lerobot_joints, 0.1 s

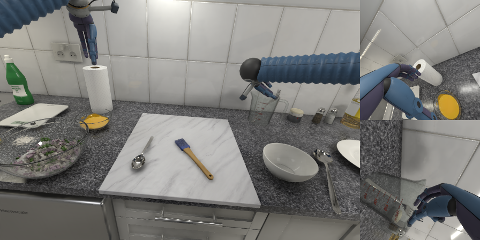R joints -17 116 22 105 47 -88 33, 653 -752 147, -32 -78 -55, 93 -38 0, 32, tips 14 18 145, 24 65 142, 6 65 142, -9 31 70. L joints 109 16 -67 76 62 -97 54, 862 -29 284, 0 0 -100, -100 0 0, 116, tips 15 27 139, 23 -111 142, 6 -111 142, -10 -112 137. Torso joints 242. Camera 145 -43 400, 79 -38 -48, -41 -91 6
{"right_j1.pos": -17.2, "right_j2.pos": 115.6, "right_j3.pos": 21.6, "right_j4.pos": 105.3, "right_j5.pos": 46.7, "right_j6.pos": -88.3, "right_j7.pos": 33.4, "right_grip.pos": 28, "right_thumb_x.pos": 14.4, "right_thumb_y.pos": 17.9, "right_thumb_z.pos": 144.5, "right_index_x.pos": 23.8, "right_index_y.pos": 65.4, "right_index_z.pos": 142.2, "right_middle_x.pos": 5.8, "right_middle_y.pos": 65.4, "right_middle_z.pos": 142.2, "right_ring_x.pos": -8.8, "right_ring_y.pos": 31.3, "right_ring_z.pos": 70.5, "left_j1.pos": 109.4, "left_j2.pos": 15.7, "left_j3.pos": -67.4, "left_j4.pos": 76.0, "left_j5.pos": 62.2, "left_j6.pos": -97.3, "left_j7.pos": 53.5, "left_grip.pos": 100, "left_thumb_x.pos": 15.2, "left_thumb_y.pos": 26.8, "left_thumb_z.pos": 138.8, "left_index_x.pos": 23.0, "left_index_y.pos": -110.9, "left_index_z.pos": 142.2, "left_middle_x.pos": 6.0, "left_middle_y.pos": -110.9, "left_middle_z.pos": 142.1, "left_ring_x.pos": -10.5, "left_ring_y.pos": -111.6, "left_ring_z.pos": 137.4, "t1.pos": 241.9}

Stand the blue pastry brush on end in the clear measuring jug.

{"right_j1.pos": -15.1, "right_j2.pos": 116.7, "right_j3.pos": 23.1, "right_j4.pos": 105.0, "right_j5.pos": 49.3, "right_j6.pos": -87.9, "right_j7.pos": 30.5, "right_grip.pos": 31, "right_thumb_x.pos": 14.4, "right_thumb_y.pos": 15.9, "right_thumb_z.pos": 144.5, "right_index_x.pos": 23.8, "right_index_y.pos": 67.2, "right_index_z.pos": 142.2, "right_middle_x.pos": 5.8, "right_middle_y.pos": 67.1, "right_middle_z.pos": 142.2, "right_ring_x.pos": -8.7, "right_ring_y.pos": 31.1, "right_ring_z.pos": 70.4, "left_j1.pos": 109.4, "left_j2.pos": 15.7, "left_j3.pos": -67.4, "left_j4.pos": 76.1, "left_j5.pos": 62.2, "left_j6.pos": -97.3, "left_j7.pos": 53.6, "left_grip.pos": 100, "left_thumb_x.pos": 15.2, "left_thumb_y.pos": 26.8, "left_thumb_z.pos": 138.8, "left_index_x.pos": 23.0, "left_index_y.pos": -110.9, "left_index_z.pos": 142.2, "left_middle_x.pos": 6.0, "left_middle_y.pos": -110.9, "left_middle_z.pos": 142.1, "left_ring_x.pos": -10.5, "left_ring_y.pos": -111.6, "left_ring_z.pos": 137.4, "t1.pos": 241.9}
